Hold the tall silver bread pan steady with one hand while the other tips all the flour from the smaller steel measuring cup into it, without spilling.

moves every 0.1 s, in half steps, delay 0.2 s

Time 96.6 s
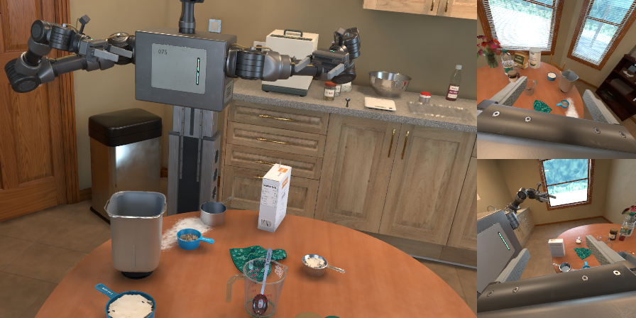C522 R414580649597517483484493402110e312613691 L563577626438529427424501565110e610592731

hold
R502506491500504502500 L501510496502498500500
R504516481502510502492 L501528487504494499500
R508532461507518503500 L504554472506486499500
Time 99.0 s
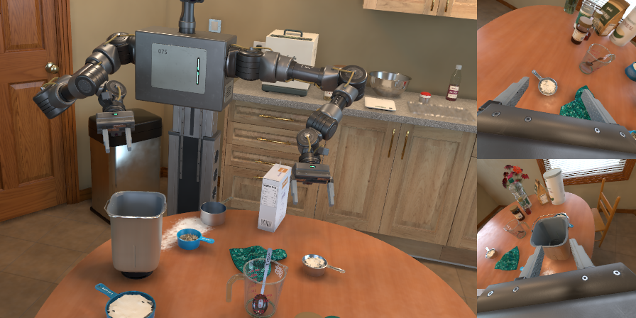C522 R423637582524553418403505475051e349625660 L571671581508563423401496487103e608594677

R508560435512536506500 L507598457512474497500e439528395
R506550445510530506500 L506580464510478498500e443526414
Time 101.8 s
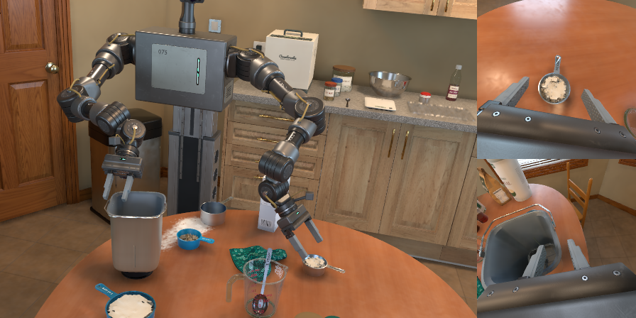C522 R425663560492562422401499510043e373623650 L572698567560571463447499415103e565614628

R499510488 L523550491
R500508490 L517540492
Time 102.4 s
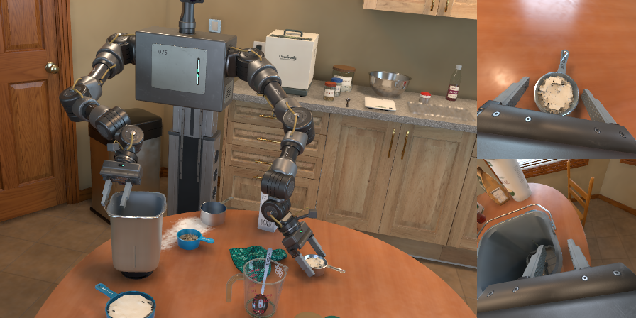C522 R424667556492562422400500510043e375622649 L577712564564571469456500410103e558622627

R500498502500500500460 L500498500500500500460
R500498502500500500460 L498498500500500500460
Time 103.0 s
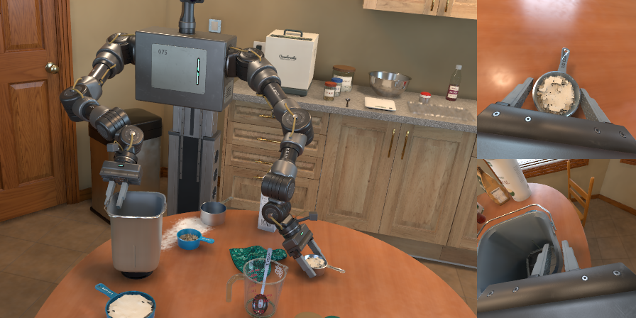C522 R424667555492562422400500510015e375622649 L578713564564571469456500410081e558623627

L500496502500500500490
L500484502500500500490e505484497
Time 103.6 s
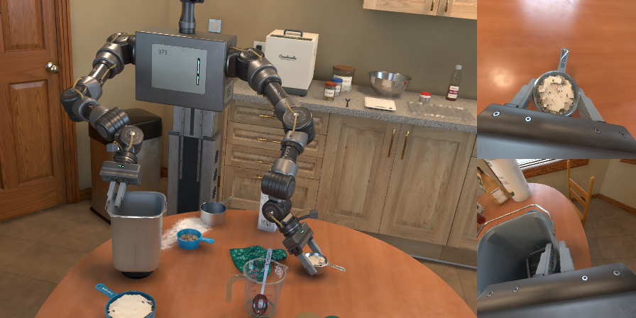C522 R424667555492562422401500510013e375622649 L578710564563571469456500410073e559620627

L498456500
L500476502
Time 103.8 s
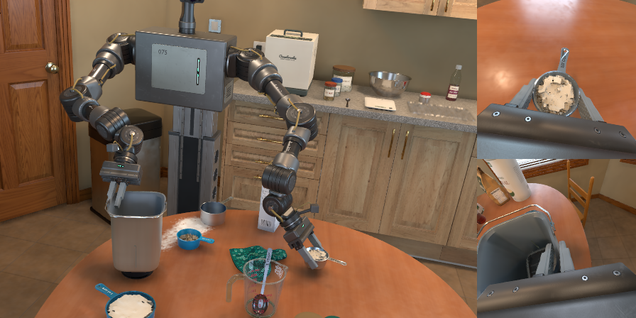C522 R424667555492562422401500510013e375622649 L578705564563571469456500410073e561617627

L500488500500500500500
hold
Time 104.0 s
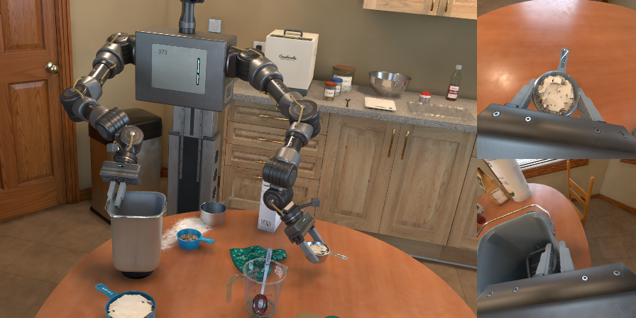C522 R424667555492562422401500510013e375622649 L578700564563571469456500410073e563614627

hold
hold
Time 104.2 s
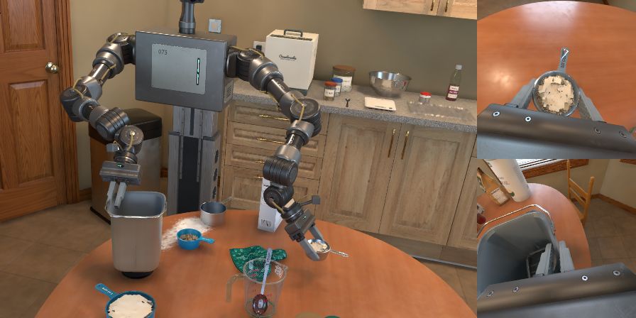C522 R424667555492562422401500510013e375622649 L578699564564571469456500410073e563614627

L484490500500506500500
L465480500500514500500
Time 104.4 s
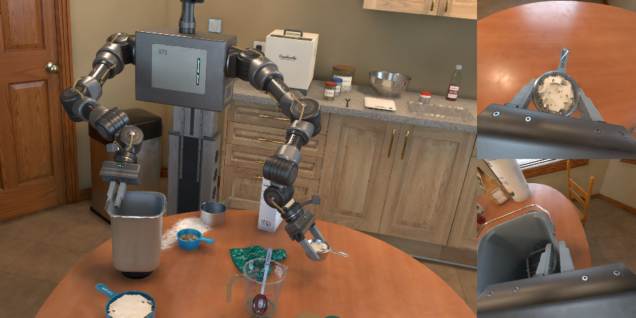C522 R424667555492562422401500510013e375622649 L578699564563571469456500410073e563614627

L440466497500526500500
L421456497500534500500
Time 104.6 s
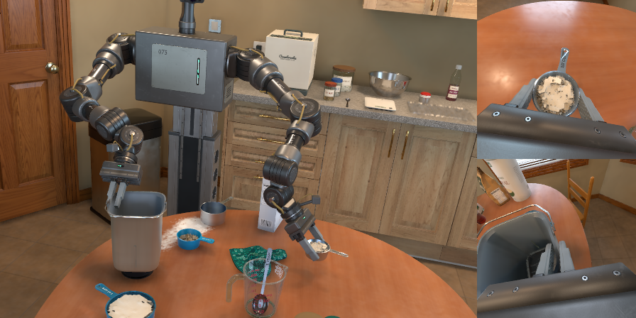C522 R424667555492562422401500510013e375622649 L577699564563571468455500411073e563613627

L406448495500540500500
L400444494500542500500
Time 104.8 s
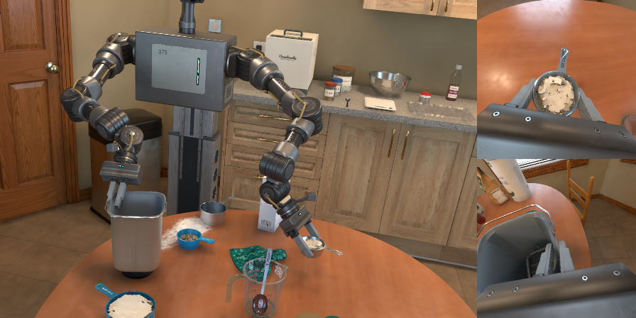C522 R424667555492562422401500510013e375622649 L574697564561571465451500413073e565612627

L396442493500542500500
L394444495500542500500e495464489
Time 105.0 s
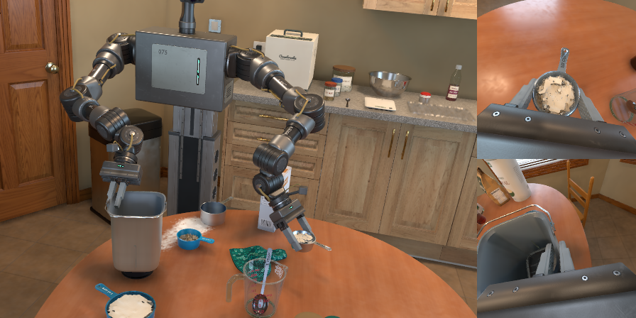C522 R424667555492562422401500510013e375622649 L566693564557571458440500420073e566609627

L395444497500544500500
L395444497500544500500
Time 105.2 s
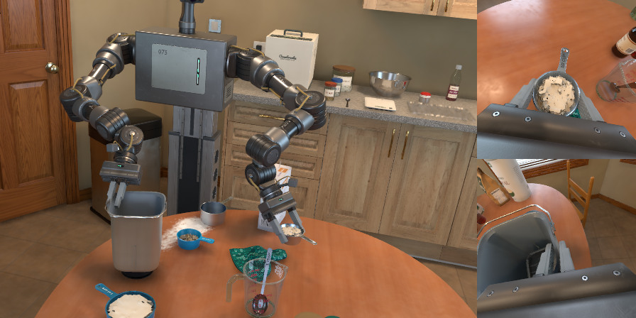C522 R424667555492562422401500510013e375622649 L553686563548571448427500432073e566606627

L394444495500544500500
L394444495500542500500
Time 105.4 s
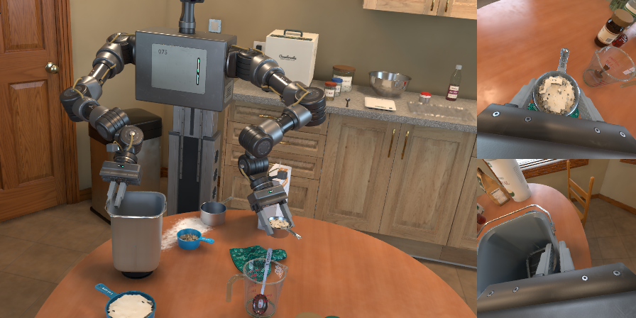C522 R424667555492562422401500510013e375622649 L546682563543571444420500440073e565603626

L394444495500544500500
L394446495500544500500
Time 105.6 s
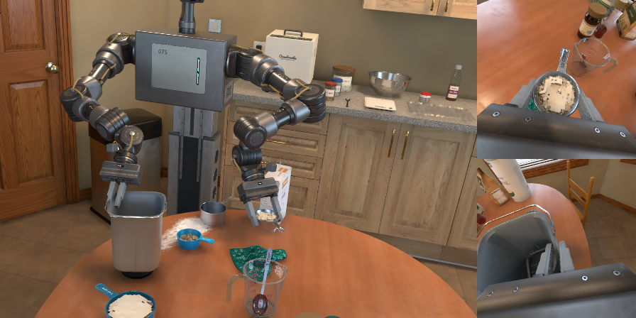C522 R424667555492562422401500510013e375622649 L533675563532571437411500455073e564600625

L396448493500544500500
L393448492500544502500e486470491
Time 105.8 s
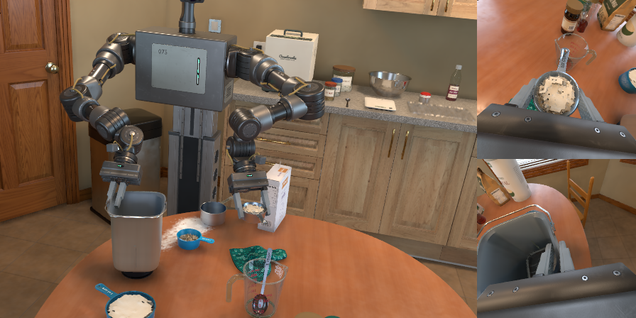C522 R424667555492562422401500510013e375622649 L525671563525571434406500465073e563598624

L395450491500544502500
L395452491500544500500
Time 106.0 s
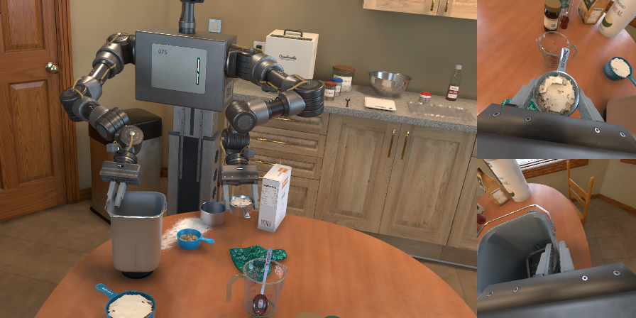C522 R424667555492562422401500510013e375622649 L513665562512571430401500483073e562596623

L396454487500544500500
L396456483500544500500
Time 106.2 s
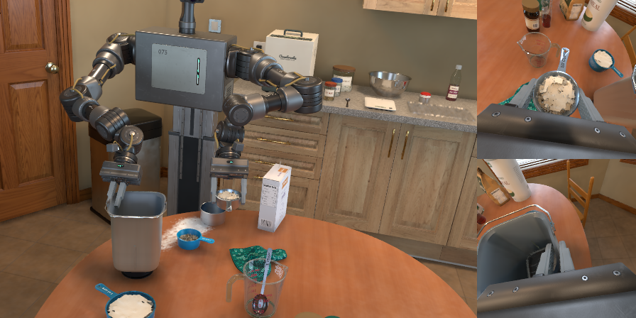C522 R424667555492562422401500510013e375622649 L503660561502571430400500497073e560592622

L397460479500544502500
R500500502 L398466474498544502500
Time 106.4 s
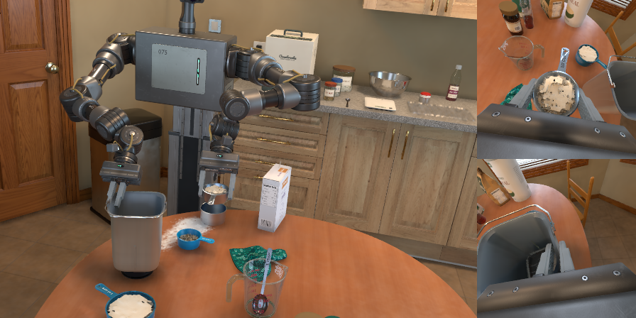C522 R424667555492562422401500510013e375622649 L493656560492571430401501512073e558591621

L403474461498544502500
L404484450500544500500e452498480
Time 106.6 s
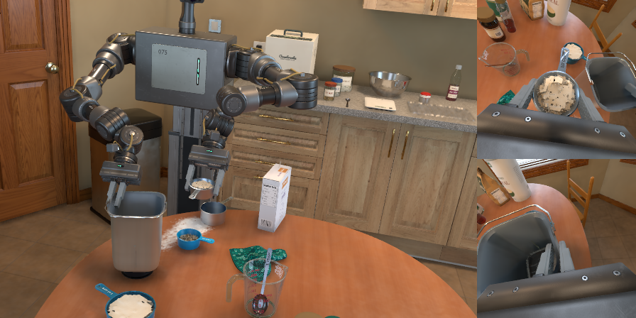C522 R424667555492562422401500510013e375622649 L483652558482571432404500526073e555590620

L405492442505538503500e435498476
L405498444510532506500e420496475
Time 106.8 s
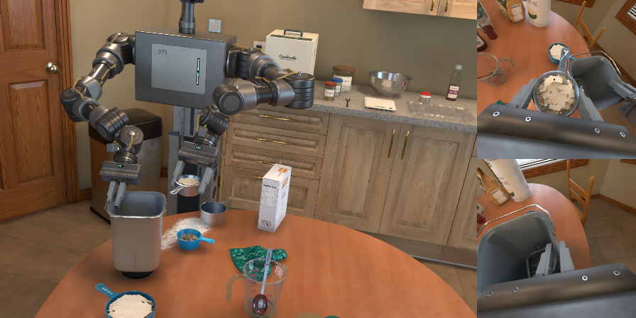C522 R424667555492562422401500510013e375622649 L476650556474571434407500537073e552590618

L417504461520514508500
L432504481527496510500
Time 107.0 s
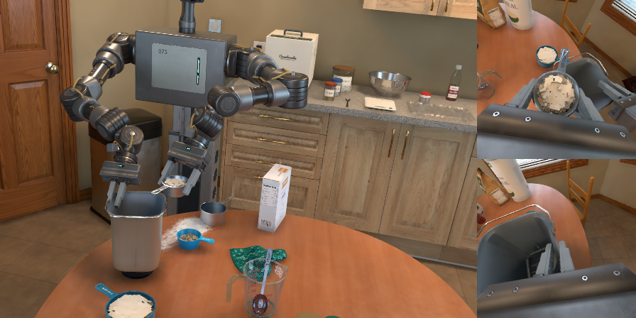C522 R424667555492562422401500511013e375622649 L464648550463572441415499552073e546589616

L449504501533482511500
L462504513533476509500
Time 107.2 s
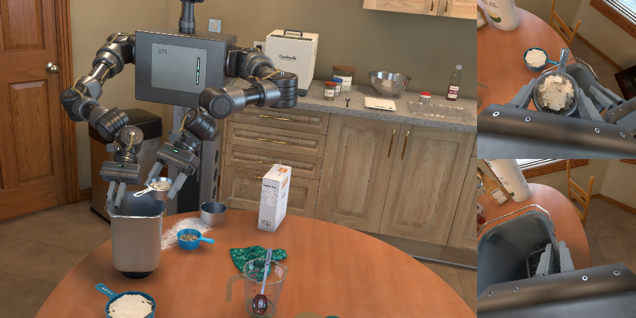C522 R424667555492562422401500510013e375622649 L457649546458573446419496558073e538589614

L469504517532474507500
L473504516528476508500
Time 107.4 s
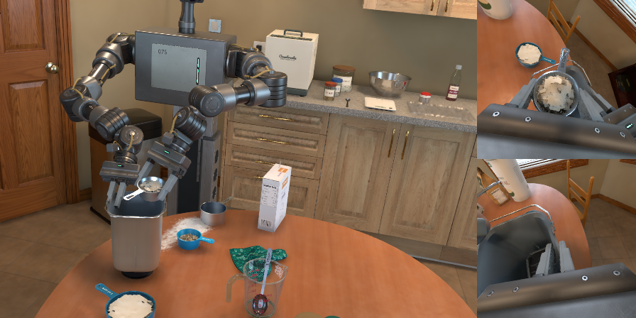C522 R424667555492562422401500510013e375622649 L450649545457578454416485553073e530589613

L480502513522482505500
L488502509515488505500
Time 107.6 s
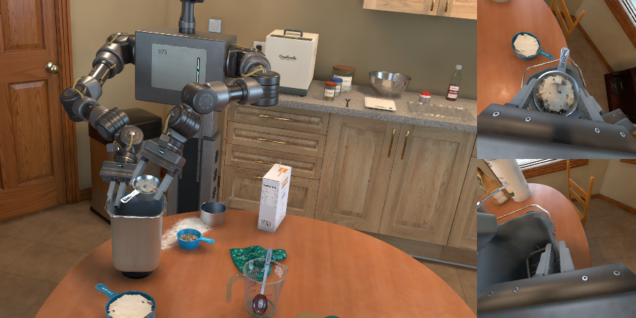C522 R424667555492562422401500510013e375622649 L448650546458580458414480546073e524588612

hold
L497500503
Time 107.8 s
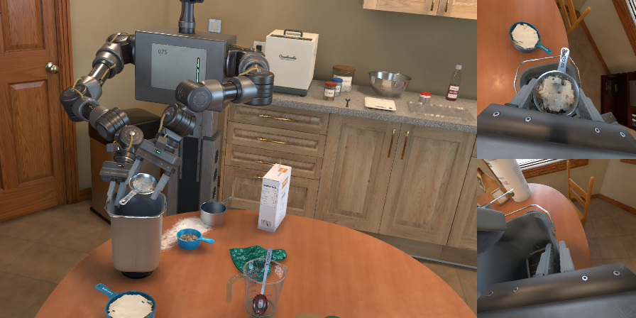C522 R424667555492562422401500510013e375622649 L445650548460584463411473536073e520588612

hold
L500500502500500500500
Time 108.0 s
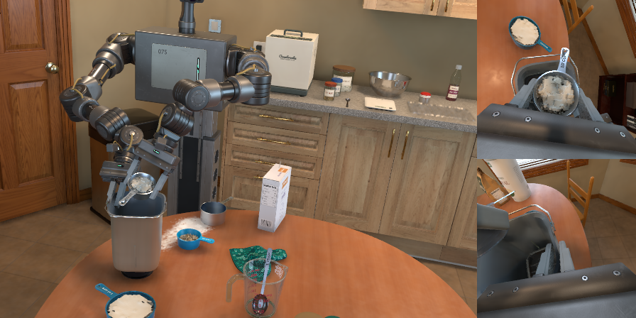C522 R424667555492562422401500510013e375622649 L444650549460584465410471533073e519588612

hold
hold
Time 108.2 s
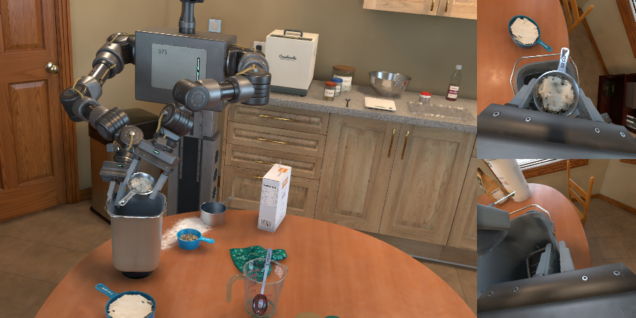C522 R424667555492562422401500510013e375622649 L444650549460585465410471532073e519588612

L498498502504494501500
L498498502507488505500
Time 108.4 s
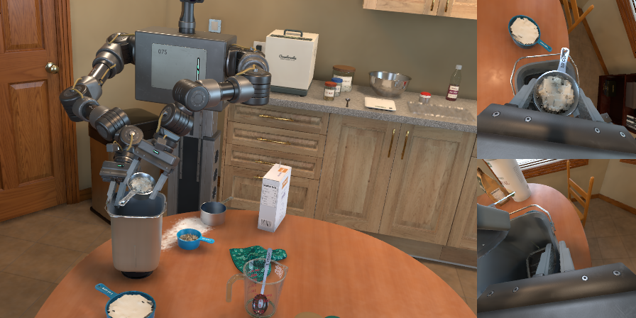C522 R424667555492562422401500510013e375622649 L444650549460585465410471532073e519588612

L497496503512482508500
L500496502517476511500
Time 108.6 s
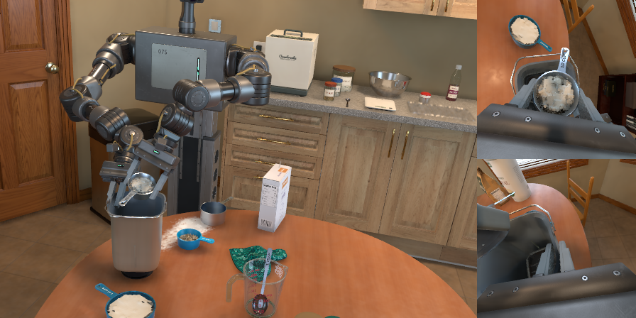C522 R424667555492562422401500510013e375622649 L444651549460585465410470531073e519588612

L499494504519470512500
L499496504520466514500
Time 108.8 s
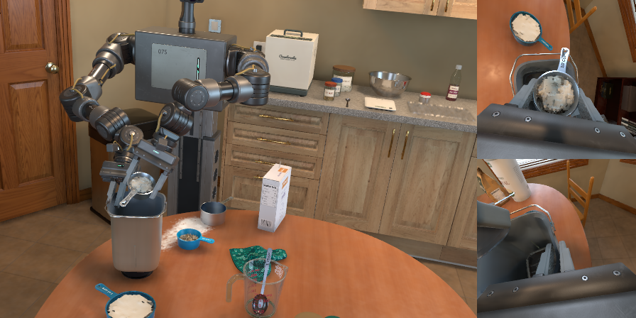C522 R424667555492562422401500510013e375622649 L443650549460585466409468527073e518588612

L497496503520466516500
L497496503520466516500
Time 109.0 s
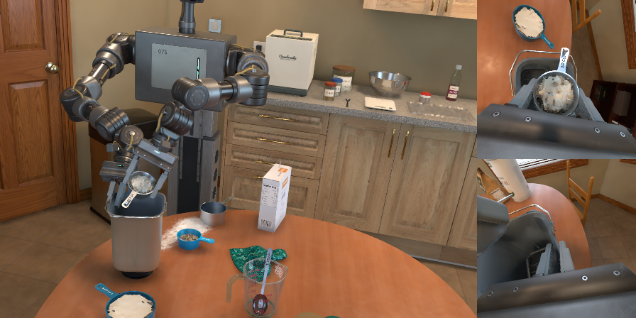C522 R424667555492562422401500510013e375622649 L443650549460586467408464517073e517589612

L495494503519466518500
L495494503517466519500
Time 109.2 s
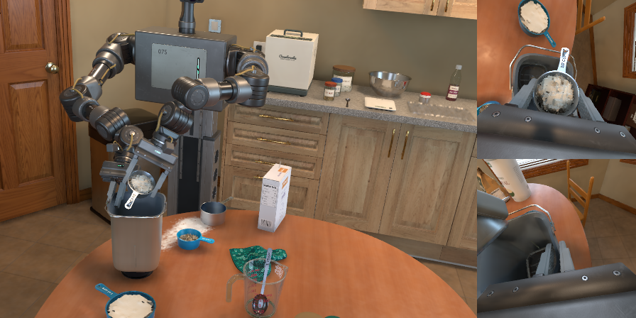C522 R424667555492562422401500510013e375622649 L443650550459586469410457501073e517589612

L495494503515468521500
L492492502516470523500
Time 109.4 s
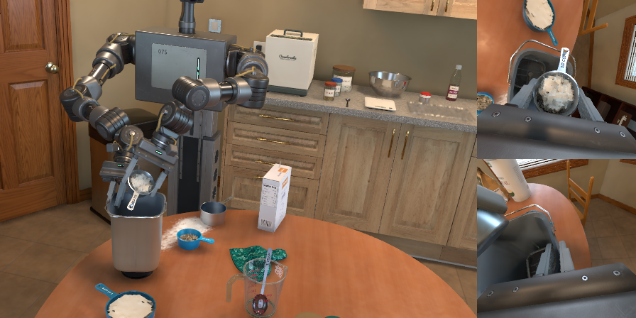C522 R424667555492562422401500510013e375622649 L443649550459586470412454491073e516590612

L492490502516470525500
L492490500516470527500
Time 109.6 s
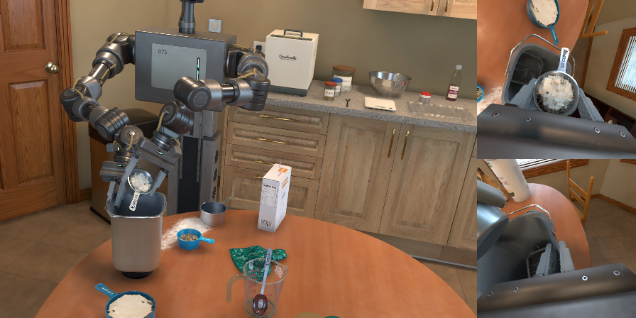C522 R424667555492562422401500510013e375622649 L442649550456584469418448475073e518592612

L492490502515472529500
L492486500513474532500
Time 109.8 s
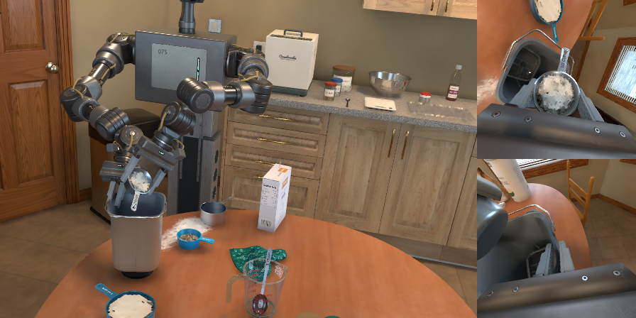C522 R424667555492562422401500510013e375622649 L441648550453583469424445467073e519594612

L492486500511478532500
L492486500512482534500
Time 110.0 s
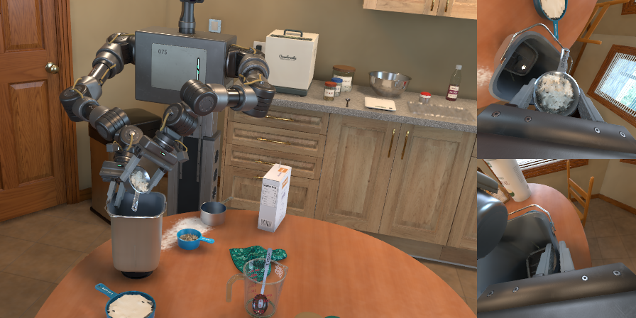C522 R424667555492562422401500510013e375622649 L440647550448579469435439454073e522597613

L492488500512486534500
L494488499510488535500
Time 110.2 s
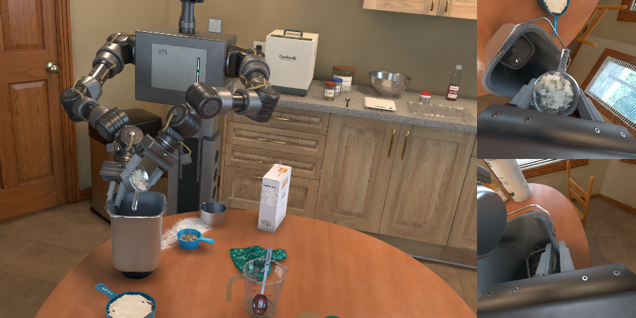C522 R424667555492562422401500510013e375622649 L440646550443576468443436448073e525600613

L496488499510490535500
L498488500510492535500
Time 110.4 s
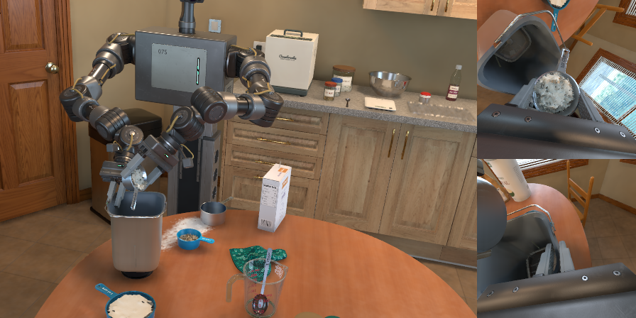C522 R424667555492562422401500510013e375622649 L439645550437571468454433443073e528604614

L502490500508496533500
L504492499508498533500
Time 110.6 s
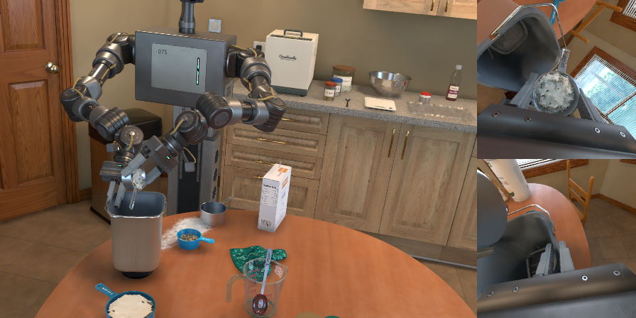C522 R424667555492562422401500510013e375622649 L438644550429563468466430438073e531608615

L506492499508498533500
L506492501508500533500
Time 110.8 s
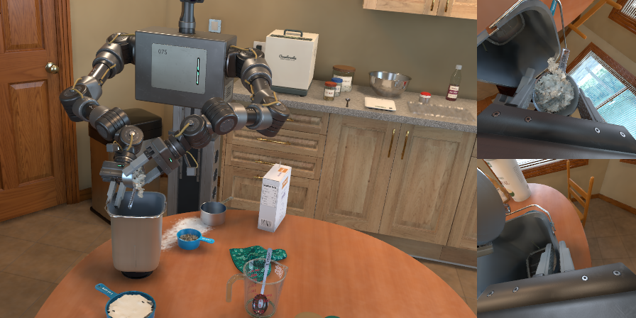C522 R424667555492562422401500510013e375622649 L438643550423556468475429435073e534612616

L506494501508502533500
L508494500508502535500
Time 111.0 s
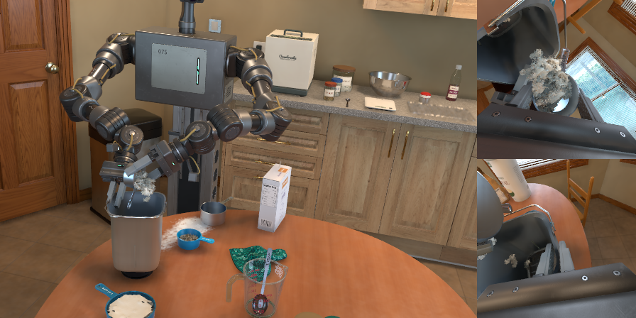C522 R424667555492562422401500510013e375622649 L439642550418548469483428432073e536616618

L508494498508504535500
L508494500508504533500
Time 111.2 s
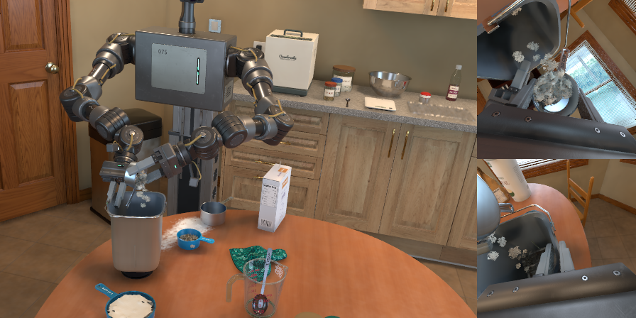C522 R424667555492562422401500510013e375622649 L439642550414542470489428431073e538620619

L508494498510506533500
L510494500510506533500
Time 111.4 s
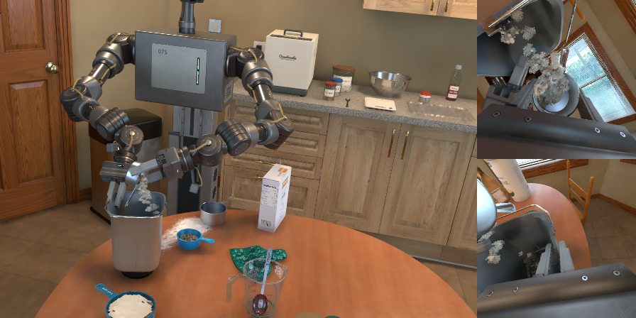C522 R424667555492562422401500510013e375622649 L440641550410533472497430429073e538624621

L510492498510508533500
L510492500510510535500
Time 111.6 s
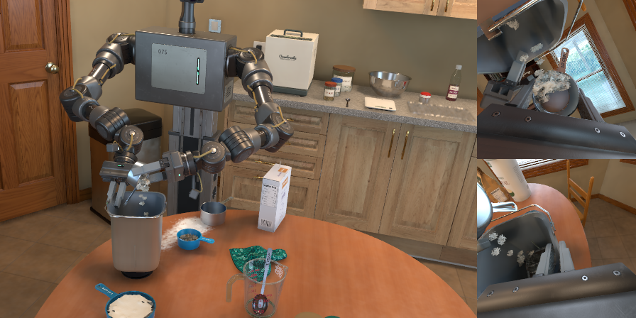C522 R424667555492562422401500510013e375622649 L441640549405521475504433426073e538627622

L508492498510510535500
L508494498511510532500
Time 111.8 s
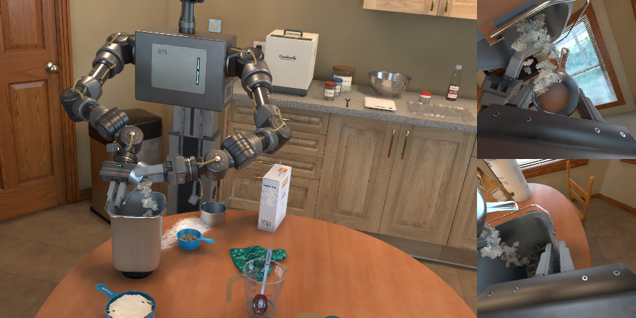C522 R424667555492562422401500510013e375622649 L442640549404514477509435424073e537629623

L506496499510508524500
L504496501506506517500
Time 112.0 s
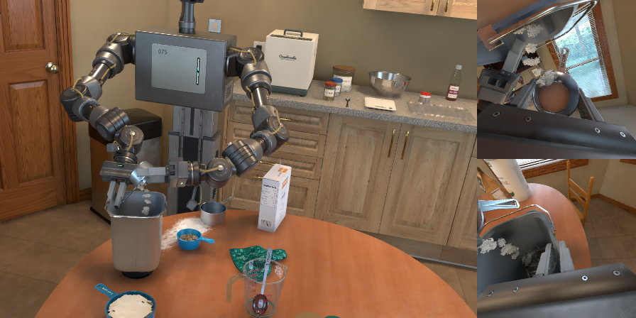C522 R424667555492562422401500510013e375622649 L443639549402501482514440421073e535630623

L502498502
hold
